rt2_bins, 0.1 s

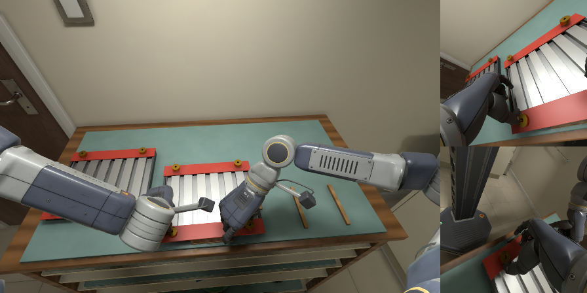R 336 -72 913, 0 0 -100, -57 82 0, 48, tips 10 4 123, 15 89 124, 6 43 75, -10 40 66, -21 39 59. L 390 106 915, 1 1 -100, -98 -18 -1, 31, tips 10 -20 119, 15 -89 124, 7 -44 74, -10 -40 66, -21 -39 60. Base. Camera 118 -5 1454, 69 -6 -73, -8 -100 0

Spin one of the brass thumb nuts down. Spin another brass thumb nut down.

0 128 128 128 128 128 128 131 129 129 129 128 128 128 128 128 128 128 128 128 128 128 128 128 128 128 128 128 128 102 130 127 128 128 128 128 128 128 128 128 128 128 128 128 128 128 128 128
